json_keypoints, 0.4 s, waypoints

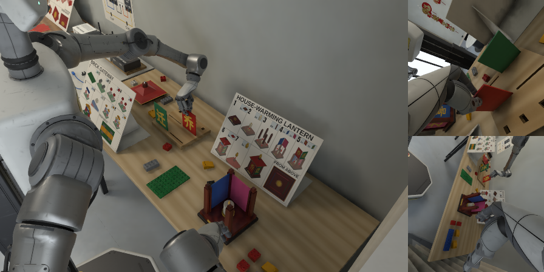R 289 -431 333, 42 -31 -85, 37 92 -15, 104, tips 9 -10 133, 25 112 135, 7 113 135, -11 113 131. L 619 324 131, 6 -37 -93, 99 16 0, 0, tips 18 -44 133, 18 -57 133, 7 -47 72, -11 -45 64. Base. Camera 61 -699 1031, 40 63 -67, 85 -53 1
{"right": {"points": [238.6, -394.1, 435.6, 265.8, -487.9, 342.5, 311.7, -374.6, 323.8], "thumb": [8.8, -10.0, 133.1], "index": [24.9, 112.3, 134.9], "middle": [6.5, 112.7, 135.3], "ring": [-11.4, 113.1, 131.3]}, "left": {"points": [612.6, 369.0, 242.2, 629.3, 326.0, 130.9, 609.5, 322.8, 131.0], "thumb": [17.5, -43.6, 132.5], "index": [18.0, -57.0, 133.5], "middle": [6.8, -47.4, 72.1], "ring": [-10.7, -45.0, 63.5]}, "base": [0.0, 0.0, 0.000]}

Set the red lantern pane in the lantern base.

{"right": {"points": [238.7, -393.7, 435.6, 265.9, -487.6, 342.6, 311.8, -374.3, 323.8], "thumb": [8.8, -9.9, 133.1], "index": [24.9, 112.2, 134.9]}, "left": {"points": [611.8, 367.2, 283.5, 629.0, 323.5, 172.6, 609.3, 320.3, 172.6], "thumb": [21.8, -77.0, 113.9], "index": [24.8, -25.8, 114.1], "middle": [6.9, -48.0, 68.2], "ring": [-10.7, -45.8, 60.8]}}
